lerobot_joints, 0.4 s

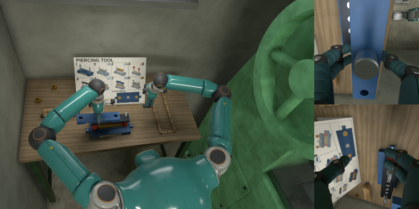R joints 98 58 -77 102 86 -77 -105, 527 -135 203, 33 6 -94, -93 16 -32, 60, tips 0 -39 145, 12 38 147, -12 38 146. L joints 90 52 -63 94 94 -97 53, 482 138 189, 1 -2 -100, -99 15 -1, 44, tips 0 30 146, 12 -31 147, -12 -31 147. Torso joints 486. Base. Camera -217 304 1216, 52 -37 -77, -38 -91 18
{"right_j1.pos": 98.1, "right_j2.pos": 58.4, "right_j3.pos": -76.6, "right_j4.pos": 101.8, "right_j5.pos": 85.6, "right_j6.pos": -76.9, "right_j7.pos": -105.1, "right_grip.pos": 48, "right_thumb_x.pos": 0.0, "right_thumb_y.pos": -39.4, "right_thumb_z.pos": 145.3, "right_index_x.pos": 11.5, "right_index_y.pos": 38.1, "right_index_z.pos": 146.6, "right_middle_x.pos": -11.5, "right_middle_y.pos": 38.0, "right_middle_z.pos": 146.4, "left_j1.pos": 89.6, "left_j2.pos": 51.6, "left_j3.pos": -63.4, "left_j4.pos": 93.6, "left_j5.pos": 93.9, "left_j6.pos": -96.6, "left_j7.pos": 52.5, "left_grip.pos": 35, "left_thumb_x.pos": 0.0, "left_thumb_y.pos": 30.4, "left_thumb_z.pos": 145.8, "left_index_x.pos": 11.5, "left_index_y.pos": -30.7, "left_index_z.pos": 147.3, "left_middle_x.pos": -11.5, "left_middle_y.pos": -30.7, "left_middle_z.pos": 146.7, "t1.pos": 486.1, "forward.pos": 0.0, "left.pos": 0.0, "turn_left.pos": 0.0}

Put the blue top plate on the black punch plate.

{"right_j1.pos": 98.0, "right_j2.pos": 58.4, "right_j3.pos": -76.7, "right_j4.pos": 101.8, "right_j5.pos": 85.6, "right_j6.pos": -76.8, "right_j7.pos": -105.1, "right_grip.pos": 49, "right_thumb_x.pos": 0.0, "right_thumb_y.pos": -39.6, "right_thumb_z.pos": 145.3, "right_index_x.pos": 11.5, "right_index_y.pos": 38.8, "right_index_z.pos": 146.6, "right_middle_x.pos": -11.5, "right_middle_y.pos": 38.8, "right_middle_z.pos": 146.4, "left_j1.pos": 91.9, "left_j2.pos": 43.5, "left_j3.pos": -64.6, "left_j4.pos": 91.7, "left_j5.pos": 93.0, "left_j6.pos": -96.2, "left_j7.pos": 58.9, "left_grip.pos": 23, "left_thumb_x.pos": 0.0, "left_thumb_y.pos": 5.2, "left_thumb_z.pos": 137.5, "left_index_x.pos": 11.5, "left_index_y.pos": -10.2, "left_index_z.pos": 141.7, "left_middle_x.pos": -11.5, "left_middle_y.pos": -11.1, "left_middle_z.pos": 141.5, "t1.pos": 486.6, "forward.pos": 0.2, "left.pos": 0.0, "turn_left.pos": 0.0}
